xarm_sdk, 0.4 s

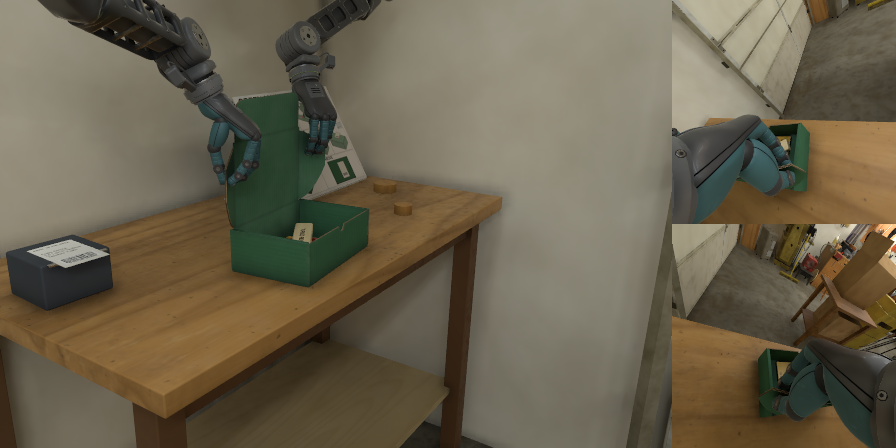R 99 -158 186, 16 -6 -99, -89 43 -16, 0, tips 17 34 124, 21 46 124, 5 51 123, -12 52 122. L 56 145 184, 14 10 -99, 71 69 17, 0, tips 16 -36 123, 20 -49 123, 4 -52 125, -12 -56 122. Base. Camera -665 870 419, 55 -78 -30, -82 -57 1
right.set_servo_cartesian([99.4, -157.9, 186.1, -170.6, 1.0, -115.6])
right.set_gripper_position(0)
right.move_thumb(16.5, 33.7, 123.5)
right.move_index(21.2, 46.3, 124.1)
right.move_middle(4.6, 50.7, 123.5)
right.move_ring(-12.4, 51.9, 122.3)
left.set_servo_cartesian([55.8, 145.4, 184.4, 170.2, 1.8, 133.9])
left.set_gripper_position(0)
left.move_thumb(16.4, -35.7, 123.3)
left.move_index(20.1, -48.7, 122.9)
left.move_middle(3.6, -52.4, 124.7)
left.move_ring(-12.5, -55.5, 121.6)
base.move(0.0, 0.0, 0.0)

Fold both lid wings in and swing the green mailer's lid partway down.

right.set_servo_cartesian([80.1, -145.3, 184.8, -178.1, 2.0, -138.6])
right.move_thumb(16.7, 50.6, 117.7)
right.move_index(19.7, 37.4, 120.0)
right.move_middle(4.6, 47.7, 122.5)
right.move_ring(-11.6, 47.2, 120.7)
left.set_servo_cartesian([41.9, 127.0, 184.0, 178.2, 3.2, 157.1])
left.move_thumb(17.2, -51.7, 117.4)
left.move_index(20.1, -42.8, 120.9)
left.move_middle(4.4, -46.3, 121.7)
left.move_ring(-11.9, -52.2, 120.3)
base.move(0.2, 0.0, 0.0)
